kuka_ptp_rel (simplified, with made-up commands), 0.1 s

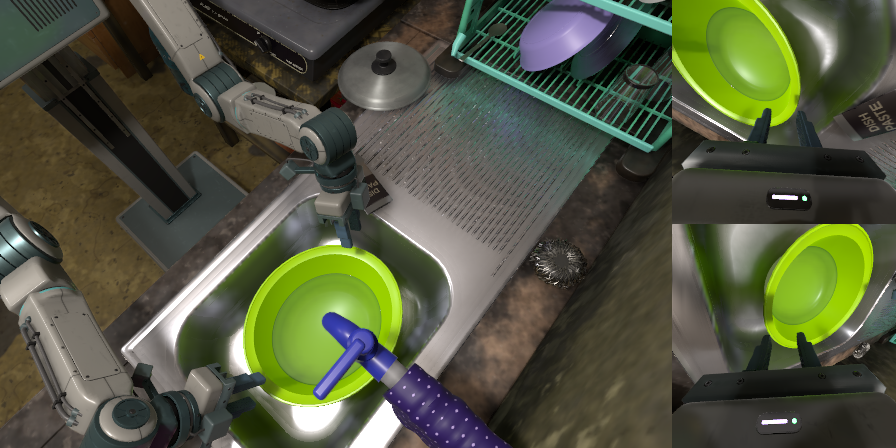R joints 53 3 46 33 -88 -9, 813 -167 930, 19 52 -83, -20 85 48, 36. L joints 39 -6 75 6 -94 26, 753 147 929, 33 -19 -92, -32 90 -31, 36. Torso joints 796. Camera 969 -55 1593, -34 27 -90, 74 66 -8

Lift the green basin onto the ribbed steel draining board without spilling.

R: PTP_REL {A1 0.08, A2 0.01, A3 0.58, A4 -0.01, A5 -0.55, A6 0.35}
L: PTP_REL {A1 0.23, A2 -0.03, A3 0.30, A4 -0.02, A5 -0.51, A6 0.08}
SET_torso({t1 -4.5})
